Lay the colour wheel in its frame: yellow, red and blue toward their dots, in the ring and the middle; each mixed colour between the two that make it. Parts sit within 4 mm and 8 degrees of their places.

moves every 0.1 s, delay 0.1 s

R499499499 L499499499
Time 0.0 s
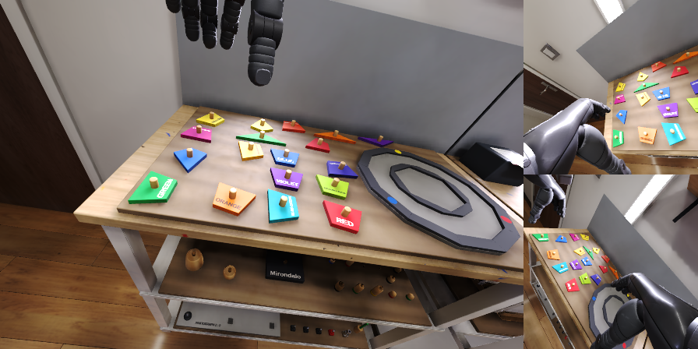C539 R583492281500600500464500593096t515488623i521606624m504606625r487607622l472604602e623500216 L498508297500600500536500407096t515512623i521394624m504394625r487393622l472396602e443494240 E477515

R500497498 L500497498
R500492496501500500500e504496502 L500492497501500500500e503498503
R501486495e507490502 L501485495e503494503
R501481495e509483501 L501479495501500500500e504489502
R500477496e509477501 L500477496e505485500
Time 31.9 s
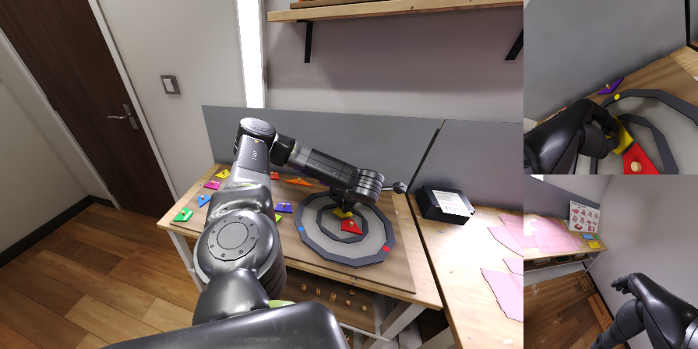C536 R592509146500600500598500519096t515488623i521606624m504606625r487607622l472604602e515508108 L568631371502600504497504400005t515464625i524445625m507443625r490459563l479461557e494559364 E579536

hold
hold
L501502500498500501500
L502505501497500501500
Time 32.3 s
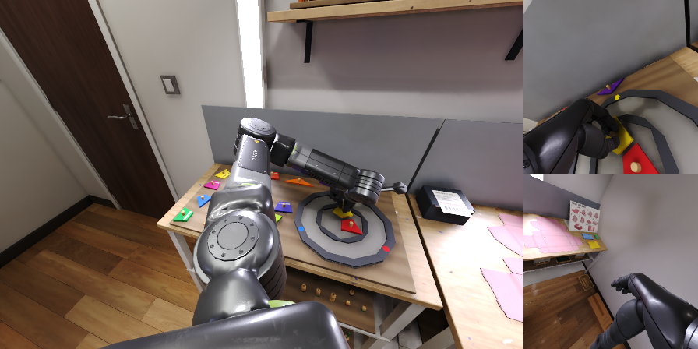C536 R592509146500600500598500519096t515488623i521606624m504606625r487607622l472604602e515508108 L568631371501600504497504400005t515464625i524445625m507443625r490459563l479461557e494559364 E579536

L502508501497500501500
L501508500
L500506499
L500502498
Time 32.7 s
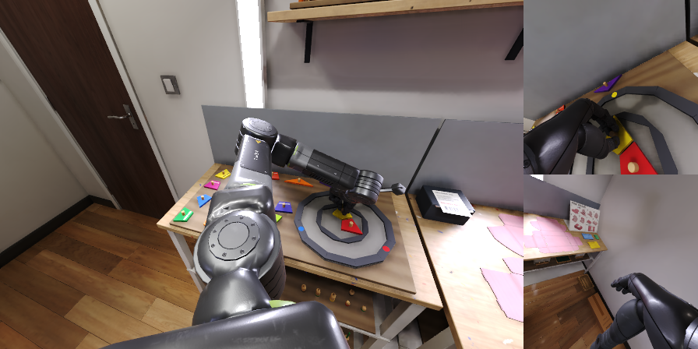C536 R592509146500600500598500519096t515488623i521606624m504606625r487607622l472604602e515508108 L568634371500600501497501400005t515464625i524445625m507443625r490459563l479461557e495559364 E579536

L501502499498500501500
L501503501495500502500
hold
hold
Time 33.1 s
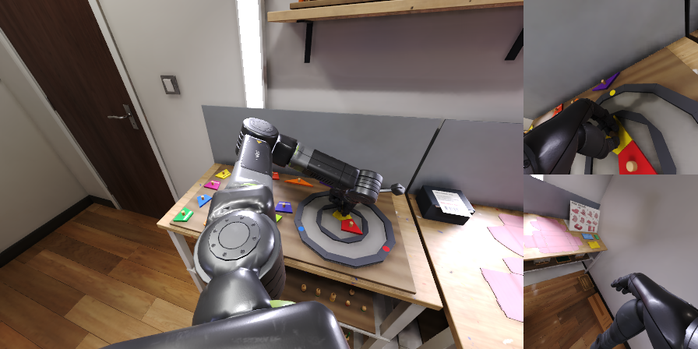C536 R592509146500600500598500519096t515488623i521606624m504606625r487607622l472604602e515508108 L568636371499600497497497400005t515464625i524445625m507443625r490459563l479461557e495559364 E579536

hold
hold
L501500499t500498500m500501500
L501501500t500499500i500501500m500501500
Lt500501500i500499500m500499500
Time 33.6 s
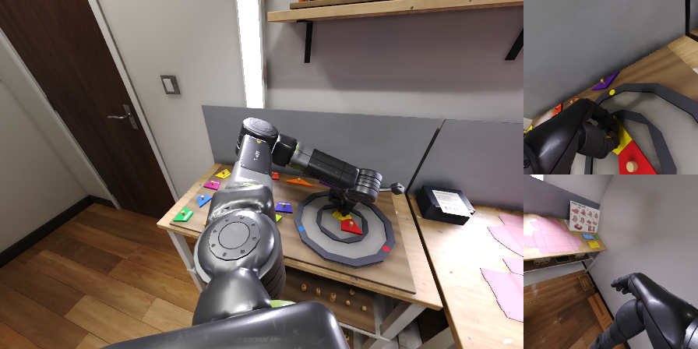C536 R592509146500600500598500519096t515488623i521606624m504606625r487607622l472604602e515508108 L568636371499600497497497400006t515465625i524445625m507443626r490459563l479461557e496559364 E579536

L500498500t500502500i500498500m500498500
L500491499t500502500i500497500m500497500
L500484500t500503500i500496500m500497500
L493480502t500508500i500491500m500492500r500500501l500500501
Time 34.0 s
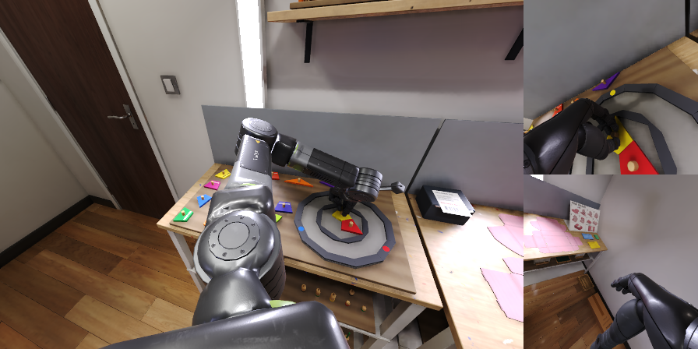C536 R592509146500600500598500519096t515488623i521606624m504606625r487607622l472604602e515508108 L568633371499600497497497400011t515467625i524442625m507440626r490459563l479461557e494559364 E579536

L483482503i500491500m500492500r500500502l500500502
L465488507i500493500
L451494510r500500502
Re499500500 L442498513e434513486
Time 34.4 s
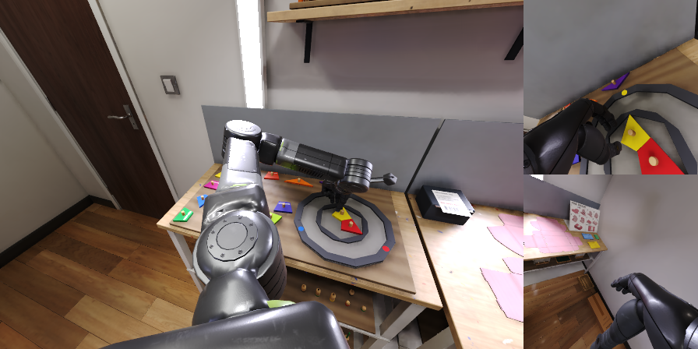C536 R592510146500600500598500519096t515488623i521606624m504606625r487607622l472604602e515508108 L555628374499600497497497400026t515474625i524433625m507433626r490460565l479461559e479560363 E579536

L442499512500501500500e433516480
L443500511e434516474
L443500512501500500500
L442499512
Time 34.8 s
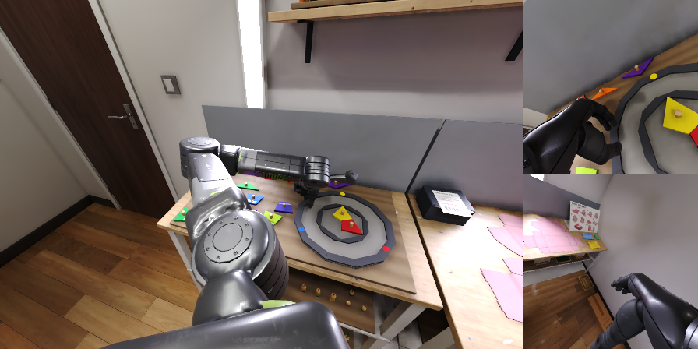C536 R592510146500600500598500519096t515488623i521606624m504606625r487607622l472604602e516508108 L532628379499600497496497400027t515474625i524433625m507433626r490460566l479461559e453566353 E579536

L442499512
L443499512e450501458
L442500512e454500455
L443500512501501500500e460498454
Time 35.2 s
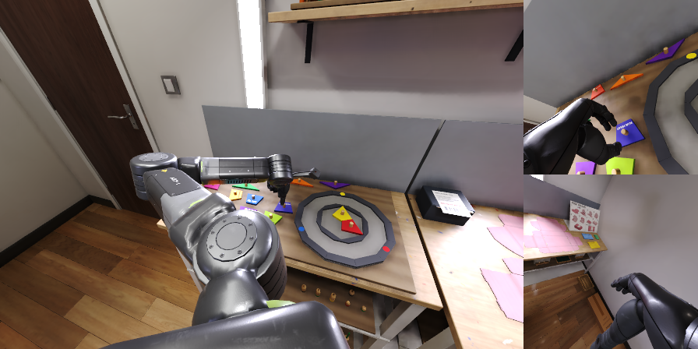C536 R593510146500600500598500519096t515488623i521606624m504606625r487607622l472604602e516507108 L509628384499600498496498400027t515474625i524433625m507433626r490460566l479461559e433567337 E579536

L442500512
L442499512e473476461
L443499512e481457469
R502500500 L445499513e490443478
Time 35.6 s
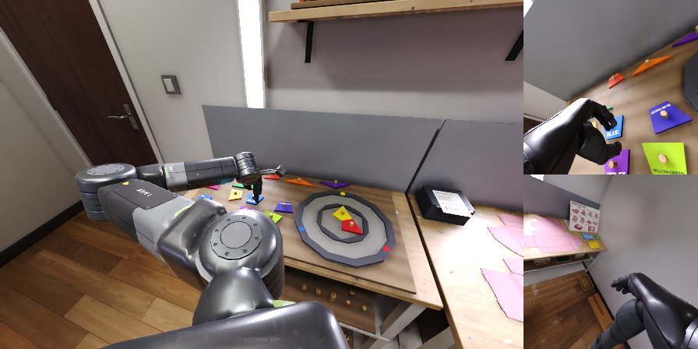C536 R593509146500600500598500519096t515488623i521606624m504606625r487607622l472604602e516507109 L485628389499600499495499400027t515474625i524433625m507433626r490460566l479461559e422558322 E579536

L446500512e503431488
L446499512e514428497
L444499512501500500500e521437502
L444499512e519456503
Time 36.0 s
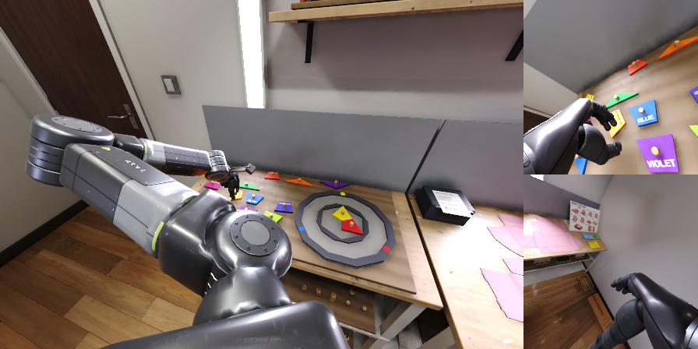C536 R593510146500600500598500519096t515488623i521606624m504606625r487607622l472604602e516507109 L463628394499600499495499400027t515474625i524433625m507433626r490460566l479461559e426531320 E579536

L443500512501501499500e518470506
L446503512e516482511
L451507511
L464510508
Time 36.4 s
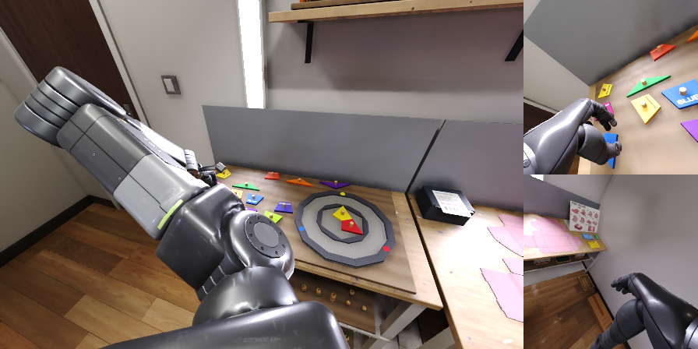C536 R593510146500600500598500519096t515488623i521606624m504606625r487607622l472604602e516507109 L441630399500600500494500400027t515474625i524433625m507432626r490460566l479461559e434523324 E579536

L476511505
L488508502
L496503501
hold
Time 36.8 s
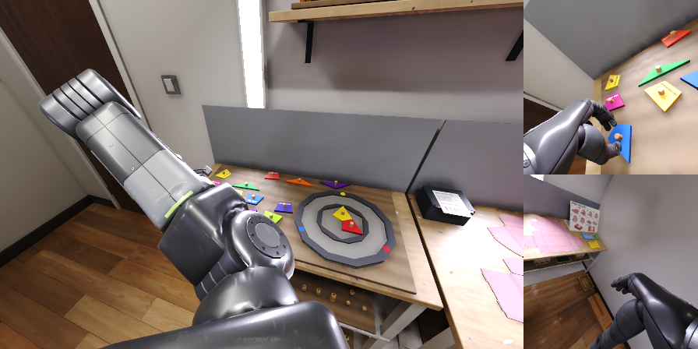C536 R593510146500600500598500519096t515488623i521606624m504606625r487607622l472604602e516507108 L434633400500600500494500400027t515474625i524433625m507432626r490460566l479461559e435525327 E579536

hold
hold
L501506499t500493499i500504500m500505499
L501512499i500505500
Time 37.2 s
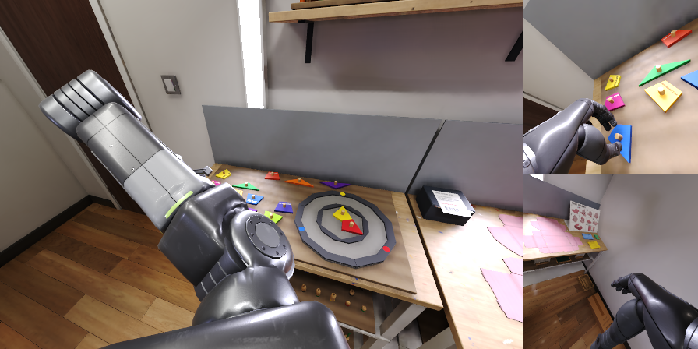C536 R593510146500600500598500519096t515488623i521606624m504606625r487607622l472604602e516507109 L434634400500600500494500400024t515473625i524433625m507433625r490460566l479461559e434526327 E579536

L501512500t500493500i500505500m500505500
L501507500t500496500i500505500m500504500
Lt500496500i500505500m500504500
Lt500496500i500505500m500505500
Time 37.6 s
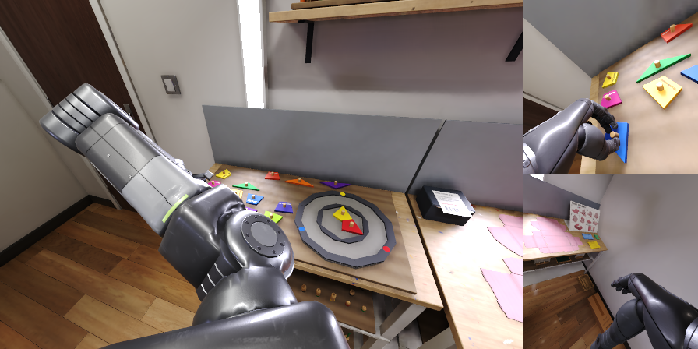C536 R593509146500600500598500519096t515488623i521606624m504606625r487607622l472604602e516507108 L434638400500600500494500400011t515466624i524440625m507440625r490460566l479461559e432530327 E579536

Lt500496500i500505500m500505500
Lt500496500i500505500m500505500
Lt500500499i500505500m500499500
Lt500498499i500502499m500502499
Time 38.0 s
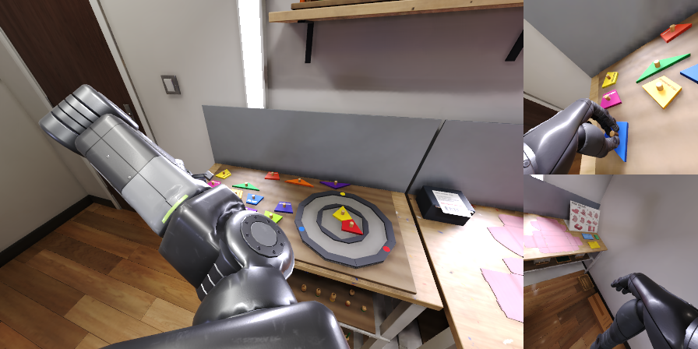C536 R593510146500600500598500519096t515488623i521606624m504606625r487607622l472604602e516507109 L434637400500600500494500400005t515464625i524445626m507443626r490460566l479461559e432530327 E579536

L501493499t500495499i499501499r500500499l500500499
L502486499m500503499r500500498
L507477498500502500500r500500497l500500498
L514473496500504500500
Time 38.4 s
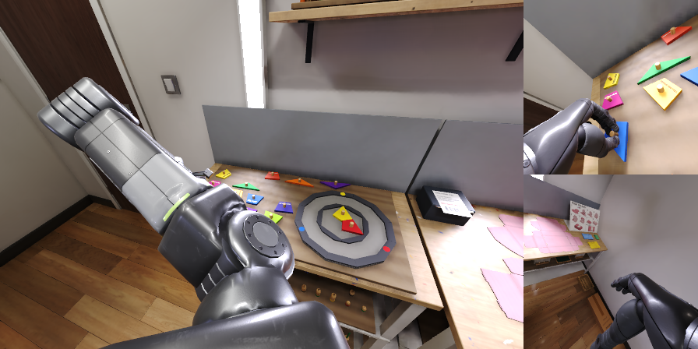C536 R593509146500600500598500519096t515488623i521606624m504606625r487607622l472604602e517507108 L435633400500600500494500400005t515463625i524445625m507443626r490460564l479461558e435525327 E579536

L526476492500507500500
L537483488500510500500
L548490485499514500500
L554496484499516500500
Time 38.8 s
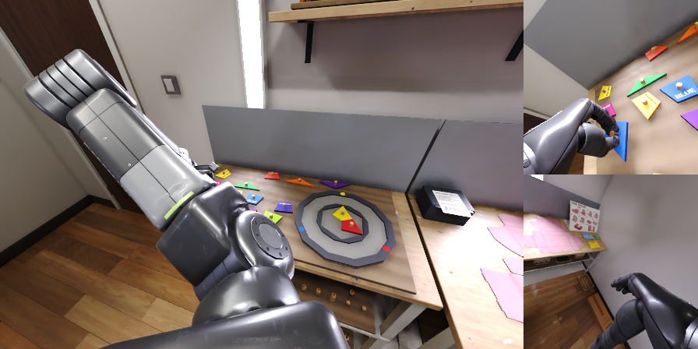C536 R593510146500600500598500519096t515488623i521606624m504606625r487607622l472604602e516507109 L448626396500600499481499402005t515463625i524445625m507443626r490460563l479461557e437517324 E579536

L558499483499517500500
L558500483499517500500
L558500482499517500500
L557500482500517500500
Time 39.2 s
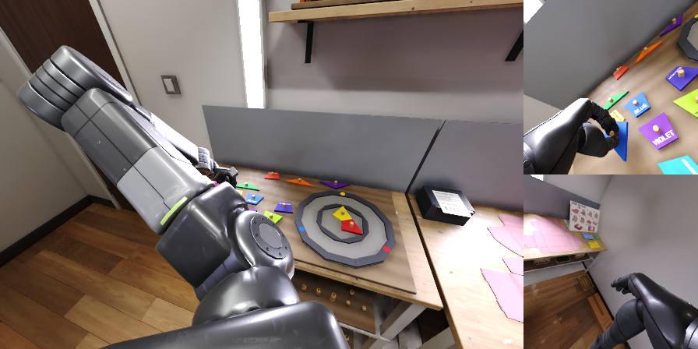C536 R593510146500600500598500519096t515488623i521606624m504606625r487607622l472604602e516507109 L470626389499600498458498409005t515463625i524445625m507443626r490460563l479461557e436518324 E579536

L558499483500517500500
L558499483499517500500
L558499483499516500500
L557500483499516500500
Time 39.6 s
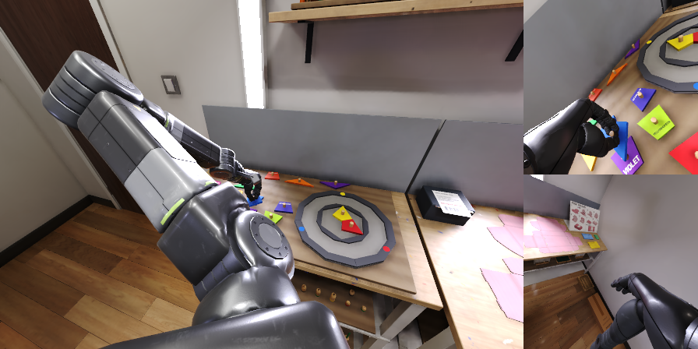C536 R593510146500600500598500519096t515488623i521606624m504606625r487607622l472604602e516507109 L493626382498600498438497421005t515463625i524445625m507443626r490460563l479461557e439520329 E579536

L558499482500517500500
L557499482500517501500e519507523
L557499482500517501500e522507524
L557499483499517500500
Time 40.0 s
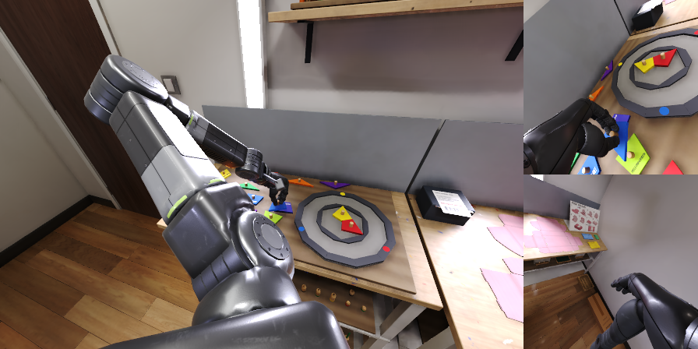C536 R593510146500600500598500519096t515488623i521606624m504606625r487607622l472604602e516507109 L516626375497600498422496438005t515463625i524445625m507443626r490460563l479461557e447522339 E579536

L558500483499516500500
L557500483500516500500
L557499482500516500500
L556499483500517500500
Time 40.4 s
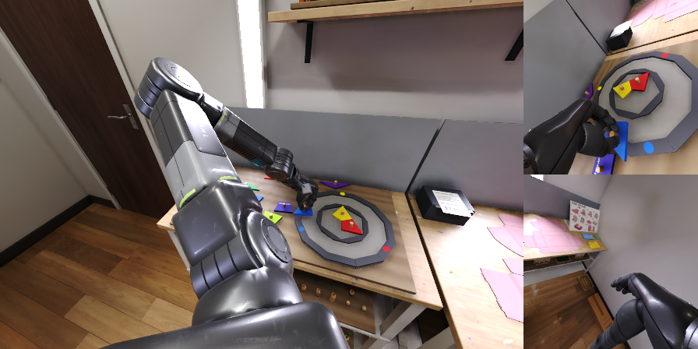C536 R593510146500600500598500519096t515488623i521606624m504606625r487607622l472604602e516507108 L538626368496600498410495458005t515463625i524445625m507443626r490460563l479461557e461525349 E579536

L551501485500515500500
L545505486500513500500
L531511491500508500500
L517515495500505500500
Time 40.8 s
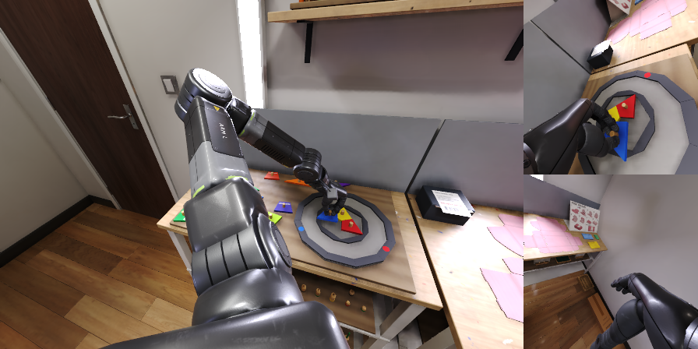C536 R592510146500600500598500519096t515488623i521606624m504606625r487607622l472604602e515508108 L555628362495600499403494474005t515463625i524445625m507443626r490460563l479461557e471533357 E579536

L507511499
hold
hold
hold
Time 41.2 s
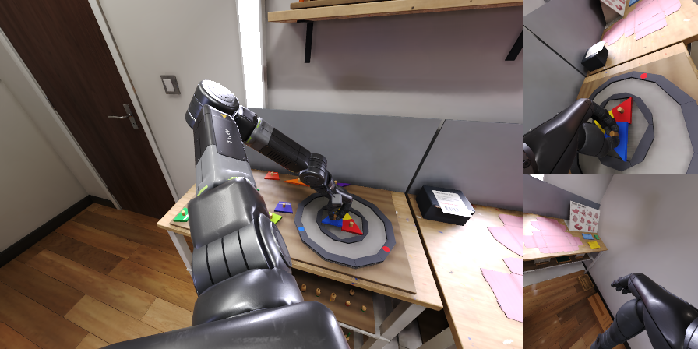C536 R592509146500600500598500519096t515488623i521606624m504606625r487607622l472604602e515508108 L557631362495600499403495476005t515463625i524445625m507443626r490460563l479461557e473536358 E579536

L501501499501500501500
L501504498502500503500
L501507498
L501508499
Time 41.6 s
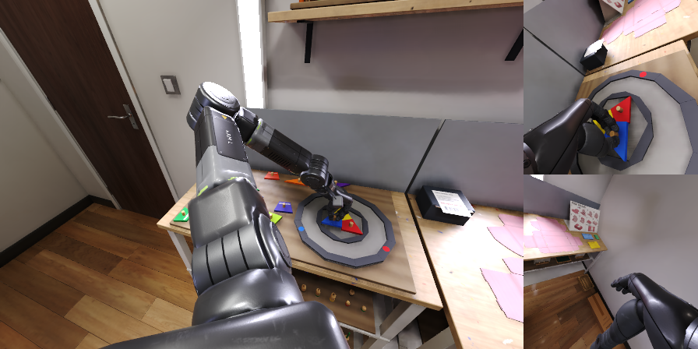C536 R592510146500600500598500519096t515488623i521606624m504606625r487607622l472604602e515508108 L557633362492600501403493476005t515463625i524445625m507443626r490460563l479461557e473538359 E579536

L502506500
L503502501
L502502501501500498500
L500503500501500495500
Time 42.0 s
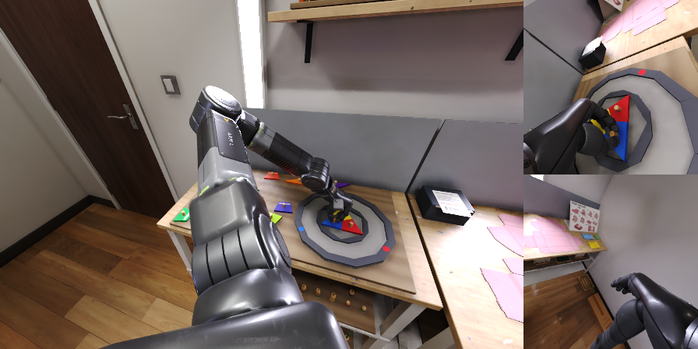C536 R592509146500600500598500519096t515488623i521606624m504606625r487607622l472604602e515508108 L557635362493600501403494476005t515463625i524445625m507443626r490460563l479461557e474539359 E579536

L499502499
hold
hold
hold
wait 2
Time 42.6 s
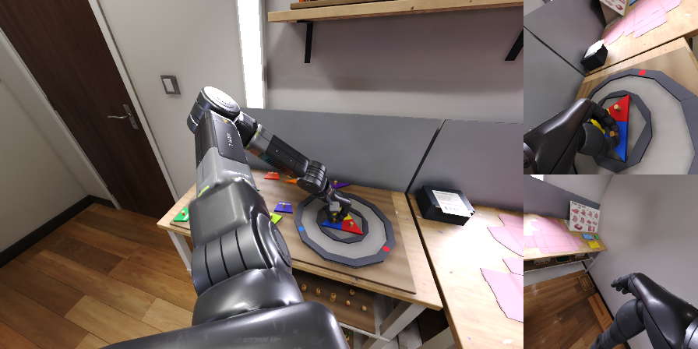C536 R592510146500600500598500519096t515488623i521606624m504606625r487607622l472604602e515508108 L557635362497600502403497476005t515463625i524445625m507443626r490460563l479461557e473539359 E579536

L500500500
hold
L501500500
hold
hold
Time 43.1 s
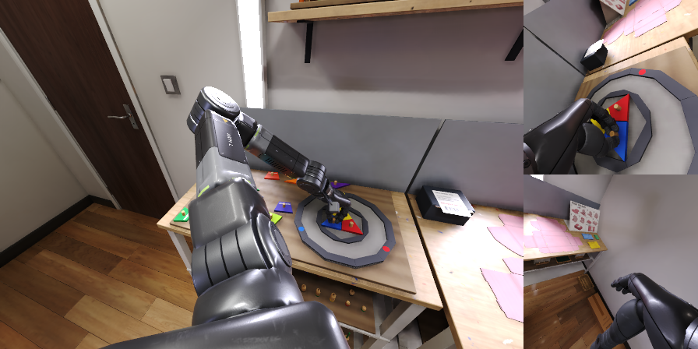C536 R592510146500600500598500519096t515488623i521606624m504606625r487607622l472604602e515508108 L557635362497600502403497476005t515463625i524445625m507443626r490460563l479461557e473539359 E579536

hold
L501501499t500498499i500501500m500501500
Lt500501500i500501500m500501500
Li500499500m500499500
L501498500t500502500i500498500m500498500
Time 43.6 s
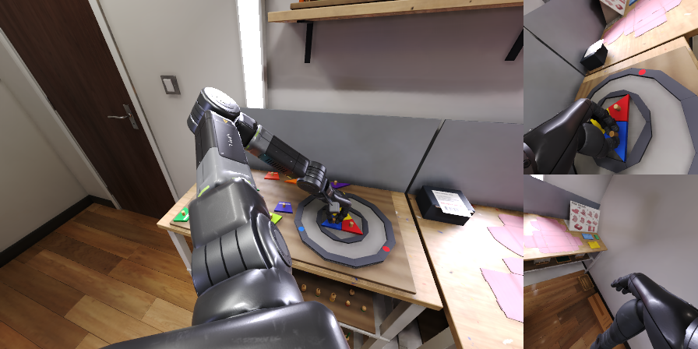C536 R592510146500600500598500519096t515488623i521606624m504606625r487607622l472604602e515508108 L557636362497600502403497476006t515465625i524445626m507442626r490460563l479461557e473540359 E579536

L501491500t500502500i500497500m500497500
L500484500t500503500i500496500m500497500
L493481499500499500500t500507500i500492500m500492500r500500501l500500501
L484482497500498500500t500508500i500491500r500500502l500500502
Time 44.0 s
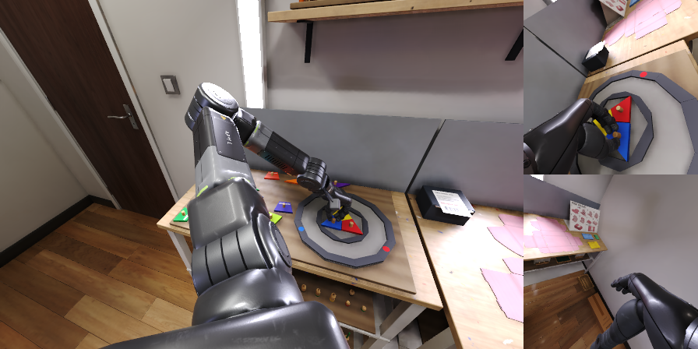C536 R592509146500600500598500519096t515488623i521606624m504606625r487607622l472604602e515508108 L556631362497600502403497476015t515468625i524439626m507438626r490460563l478461557e471535357 E579536

L468487495500497499500
L454493493500495499500r500500502
L446498492499494499500
L446500491499494500500
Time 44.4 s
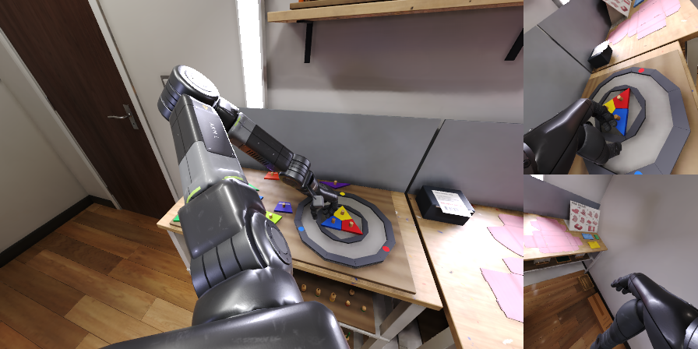C536 R592510146500600500598500519096t515488623i521606624m504606625r487607622l472604602e515508108 L539627360498600501405499470026t515474625i524433626m507433626r490460566l478461559e459527349 E579536

L446500492499494500500
L446500492499494500500
L446500492499494500500
L447501492500494500500
